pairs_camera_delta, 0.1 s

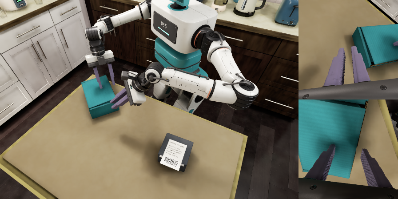R -225 -82 979, 12 85 52, 92 -30 27, 58. L -153 20 807, -66 44 60, -28 -89 35, 15. Base. Camera 1632, 0 -67 -75

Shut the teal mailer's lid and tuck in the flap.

R: position x=+4 y=+5 z=+8 rotation rx=+2.3 ry=+3.6 rz=-3.5 grip=-1 | L: position x=+0 y=+0 z=+0 | base forward=+0 left=+0 turn_left=+0.0
